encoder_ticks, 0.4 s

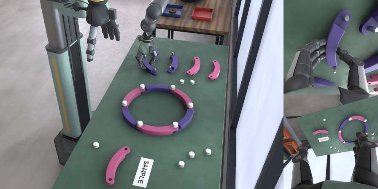R joints 1 136 3 110 -75 44 27, 399 -469 439, 0 0 -100, 0 100 0, 126, tips 0 -75 145, 23 74 147, 0 74 147, -23 74 147. L joints 81 22 -115 118 -67 -20 48, 345 79 25, -1 -1 -100, 71 70 -2, 25, tips 0 23 145, 23 -19 146, 0 -20 147, -23 -19 146. Torso joints 812. Base. Camera 853 -1231 934, -30 72 -62, 92 38 1
2063,3595,2086,3298,1195,2551,2354,126,0,-75,145,23,74,147,0,74,147,-23,74,147,2965,2303,740,3388,1282,1820,2590,25,0,23,145,23,-19,146,0,-20,147,-23,-19,146,812,0,0,2048

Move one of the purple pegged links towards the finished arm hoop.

2063,3595,2086,3298,1195,2551,2354,126,0,-75,145,23,74,147,0,74,147,-23,74,147,2970,2304,743,3394,1277,1824,2595,30,0,26,145,23,-22,146,0,-24,147,-23,-22,146,812,0,0,2048
